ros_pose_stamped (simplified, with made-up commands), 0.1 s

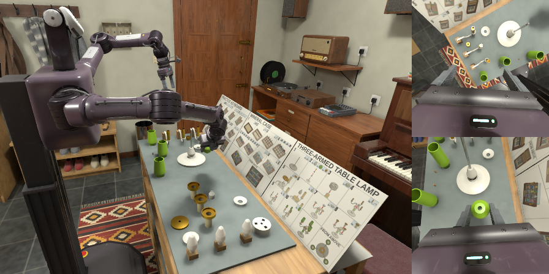R 600 -55 163, 2 61 -79, 100 -3 0, 41. L 528 363 371, 17 -11 -98, -53 -85 0, 110. Base. Camera 195 -1059 714, 34 85 -41, 93 -36 1
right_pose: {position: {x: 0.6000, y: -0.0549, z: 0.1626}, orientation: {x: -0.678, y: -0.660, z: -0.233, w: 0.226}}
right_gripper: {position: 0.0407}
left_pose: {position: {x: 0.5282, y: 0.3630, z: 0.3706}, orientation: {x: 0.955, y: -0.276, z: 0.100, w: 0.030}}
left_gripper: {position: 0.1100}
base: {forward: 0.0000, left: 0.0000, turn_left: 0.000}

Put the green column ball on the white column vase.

right_pose: {position: {x: 0.5939, y: -0.0092, z: 0.1901}, orientation: {x: -0.677, y: -0.660, z: -0.233, w: 0.227}}
right_gripper: {position: 0.0012}
left_pose: {position: {x: 0.5282, y: 0.3629, z: 0.3707}, orientation: {x: 0.955, y: -0.276, z: 0.100, w: 0.030}}
base: {forward: 0.0000, left: 0.0001, turn_left: 0.000}
